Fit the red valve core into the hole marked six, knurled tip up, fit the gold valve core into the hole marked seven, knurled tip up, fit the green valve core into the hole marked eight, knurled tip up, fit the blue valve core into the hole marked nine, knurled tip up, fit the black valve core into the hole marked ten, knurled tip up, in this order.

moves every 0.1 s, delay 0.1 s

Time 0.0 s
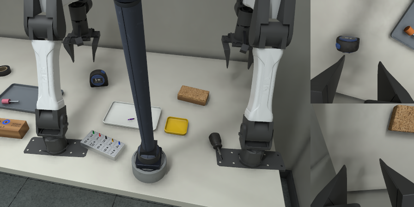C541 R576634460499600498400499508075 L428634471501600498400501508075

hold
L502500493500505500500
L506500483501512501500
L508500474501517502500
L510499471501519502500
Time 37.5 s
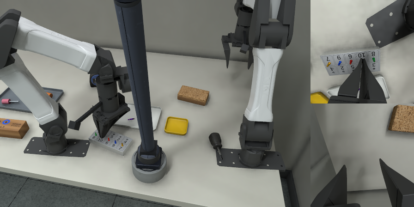C541 R576634460499600498400499508075 L458656392502600497440504580004

hold
hold
L498504500500500501512
hold
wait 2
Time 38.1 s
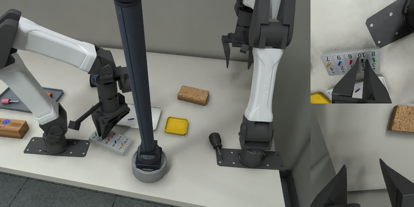C541 R576634460499600498400499508075 L458656392502600497440504580016

L499498500500501500500
L501488500501501499500
L503477502501500498530
L505469505501499497500
L506468506501499498540
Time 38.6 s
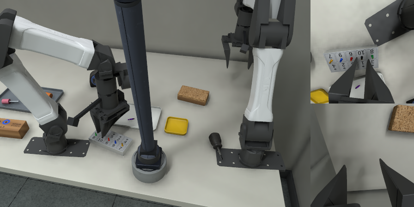C541 R576634460499600498400499508075 L458651392502600497440504580034

L507470507500499500530
L509472509500500501500
L510473511
L512475512500500501500
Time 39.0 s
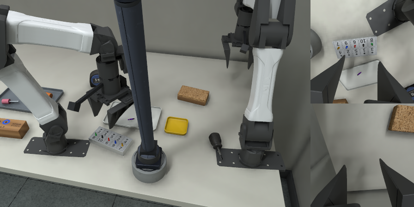C541 R576634460499600498400499508075 L461638396502600497440503580075

L513476512
L511482510
L506490506
hold
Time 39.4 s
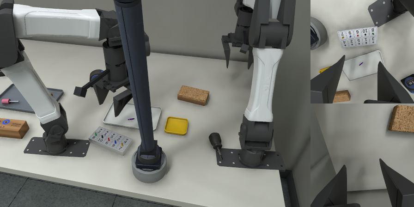C541 R576634460499600498400499508075 L465631399502600497440503580075

hold
hold
hold
hold
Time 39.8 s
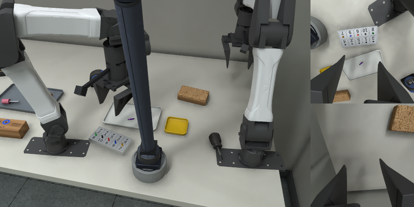C541 R576634460499600498400499508075 L465631399502600497440503580075

hold
hold
hold
hold
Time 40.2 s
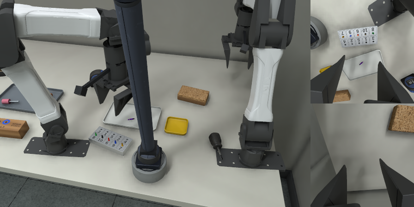C541 R576634460499600498400499508075 L465631399502600497440503580075

done
